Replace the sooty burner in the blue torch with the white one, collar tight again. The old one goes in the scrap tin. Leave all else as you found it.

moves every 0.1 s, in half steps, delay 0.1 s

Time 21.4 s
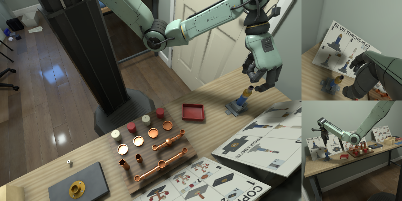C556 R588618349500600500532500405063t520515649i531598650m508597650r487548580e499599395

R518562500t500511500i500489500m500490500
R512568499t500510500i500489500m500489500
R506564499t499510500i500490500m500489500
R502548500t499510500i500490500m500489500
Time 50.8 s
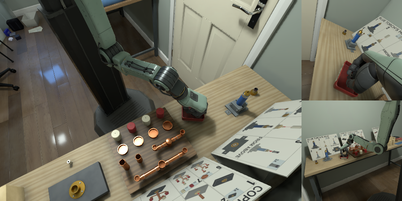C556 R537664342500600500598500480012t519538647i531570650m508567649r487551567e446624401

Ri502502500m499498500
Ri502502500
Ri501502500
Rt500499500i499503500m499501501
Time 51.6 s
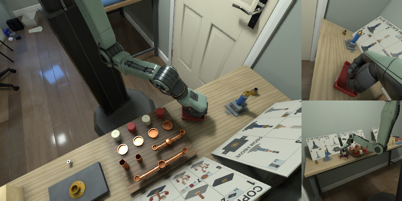C556 R537662342500600500598500480019t519537648i531575650m508574650r487549574e446624400

R498422500m500504500r500499504
R494408497500502500500
R485402493500508502500
R461412484502518502500
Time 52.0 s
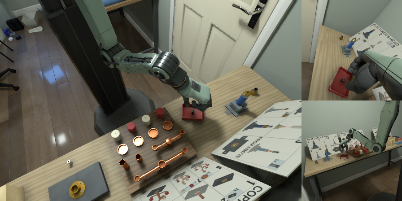C556 R537646342500600499598500479031t519531649i531581650m508582650r487548579e449623397

R438432476502528504500
R426460471499534506500
R423482469499536506500
R421496469499536506500
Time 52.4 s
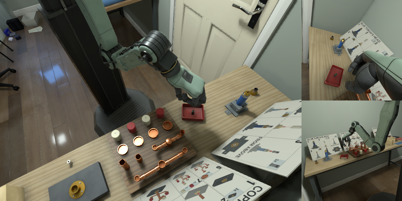C556 R525631337498600499592501461031t519531649i531582650m508582650r487548580e448623396

R421500469499536506500
R419502468499536506500
R419502468497536506500
R419502468497538506500
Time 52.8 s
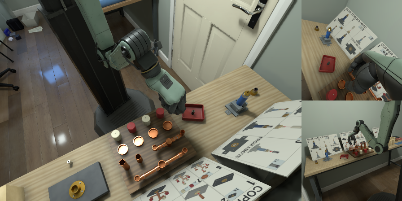C556 R507630330495600500578504437031t519531649i531582650m508582650r487548580e443624399

R421500469497538506500
R421502469499536508500
R419502466499536508500
R419500466497538506500
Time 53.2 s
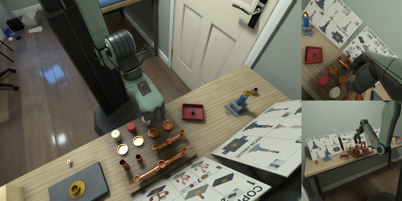C556 R489630323492600501557505418031t519531649i531582650m508582650r487548580e439625402

R419500468497538506500
R419502468499536506500
R421502469499536508500
R421502467497538508500
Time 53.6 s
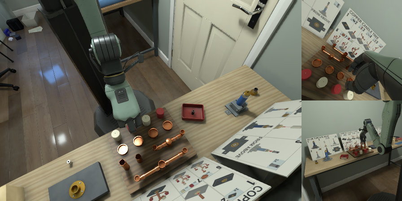C556 R471630316490599503532506405031t519531649i531582650m508582650r487548580e437625403

R419502466497538506500
R419500466497538506500
R419500466497536506500
R419500468499536508500
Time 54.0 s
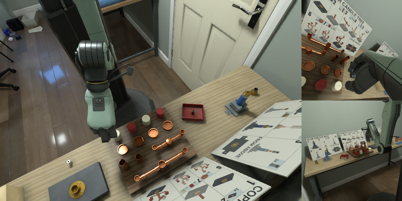C556 R453630309487599505503506400031t519531649i531582650m508582650r487548580e437625400

R419500468499538508500
R421502467497538506500
R419502466497536506500
R419500468497536506500
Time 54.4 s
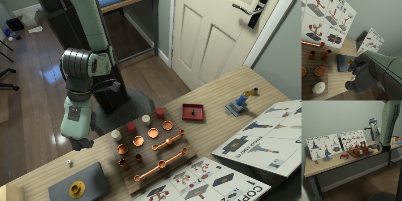C556 R436630302486599508475505403031t519531649i531582650m508582650r487548580e436624395

R419502468499536506500
R419512466499538508500
R421526469497536508500
R430552474497530506500
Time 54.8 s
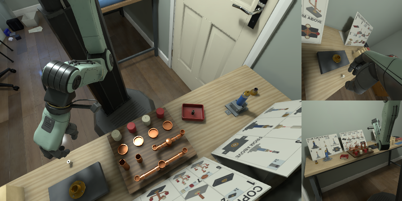C556 R418631295485598512449503414031t519531649i531582650m508582650r487548580e435622386

R446574479498524504500
R469582487498516504500
R486578495
R496562500
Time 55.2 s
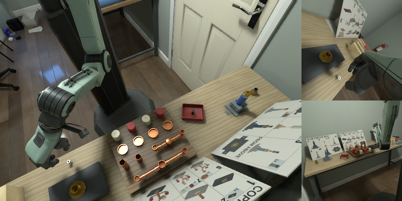C556 R406645290485598514434501425031t519531649i531582650m508582650r487548580e433622386

R500542502
R500520500
R500508500500500500500
hold
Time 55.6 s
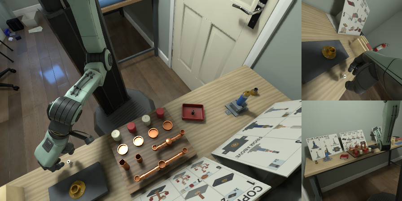C556 R405655290484598514434500425031t519531649i531582650m508582650r487548580e433623390

hold
hold
R500508498t500506500i500496500m500496500
R499520494t500507500i500494500m500495500
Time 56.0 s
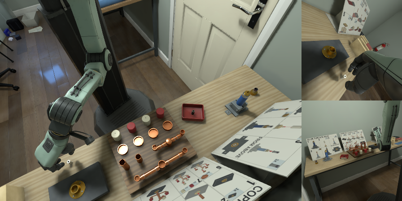C556 R405655290485598514434500425031t519531649i531581650m508582650r487548580e433623390

R499530492t500507500i500494500m500495500
R499536494t500506500i500494500m500495500
R500530498t500506500i500494500m500495500
R500520500t500506500i500494500m500495500
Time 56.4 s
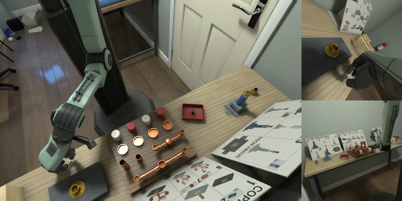C556 R405662288485598514434500425015t519540649i531573650m508575650r487548580e433623390

R500510500t500506500i500494500m500495500
Rt500506500i500494500m500495500
Rt500502500m500495500
Rt501503499m500499499
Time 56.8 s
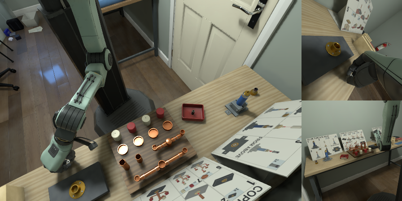C556 R405664288485598514434500425004t519545650i531567651m508569650r487548580e433623390

Rt501508497i499496498m500498498r500500499
Rt501512496i498495498m500497498r500500497
Rt501513496i498494498m500495498r500500496
Rr500500496
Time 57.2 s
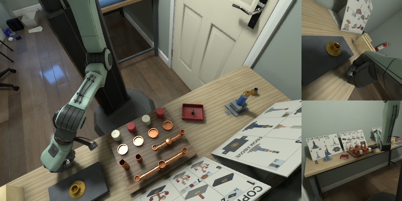C556 R405664288485598514434500425002t519547649i531567651m508569650r487548577e433623391

Rt502511497r500500497
Ri499493497r500500497
R500498500r500501497
R500482500
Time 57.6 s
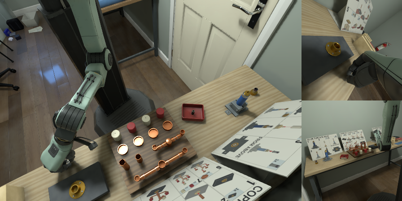C556 R405664288485598514434500425001t519547649i531566650m508569650r487549573e433623391

R500462500r500501497
R500440500
R502420500r500501497
R508406503500498500500
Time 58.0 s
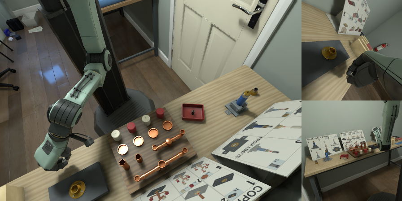C556 R405653288485598513434500425001t519547649i532566650m508569650r487550570e433623389

R520400506502494500500
R545412514502486500500r500501499
R570430523500480498500
R590458530500474498500
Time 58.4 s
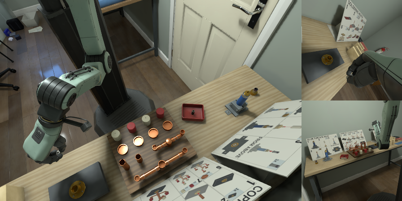C556 R412633291484598512440499420001t519547649i532566650m508569650r487551568e434621384

R599482533502470498500
R603494536502470496500
R605496536502470496500
R603496534500470496500
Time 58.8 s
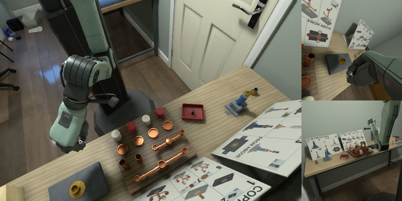C556 R434629298483598508459500409001t519547649i532566650m508569650r487551567e438623389

R603498534500468496500
R603498536502468496500
R605498536502470496500
R605498534500470496500
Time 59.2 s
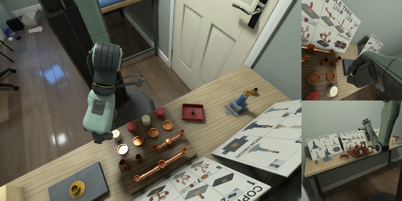C556 R457628306482598504481500402001t519547649i532566650m508569650r487551567e440624395

R603498534500468496500
R603496536500468496500
R605496536500468496500
R605496534502468496500
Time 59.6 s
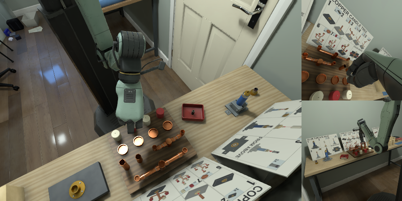C556 R480627313483599499505500400001t519547649i532566650m508569650r487551567e443624398

R603498534502470496500
R603498536501470494500
R603496536501468494500
R605496534500468496500
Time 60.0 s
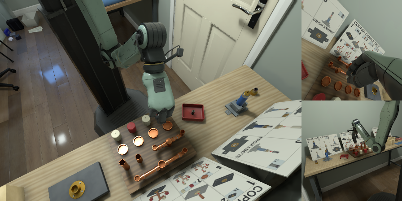C556 R503626321486599496528500404001t519547649i532566650m508569650r487551567e449623397

R605498534500468496500
R603498534500468496500
R603496534500470496500
R603496536500470496500
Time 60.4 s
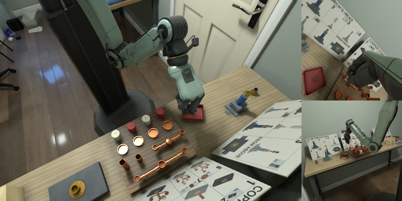C556 R525625328488599492550499413001t519547649i532566650m508569650r487551567e456621395

R603496536500468496500
R603496536500468496500
R605496534500468496500
R605498534501468494500
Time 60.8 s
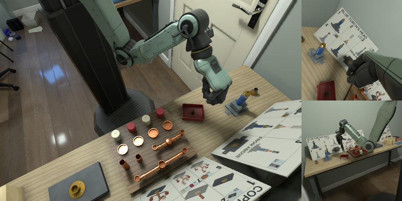C556 R548624336492599490569499428001t519547649i532566650m508569650r487551567e466618394

R603496534501468494500
R603496534500470496500
R603496534500470496500
R601496533500470496500
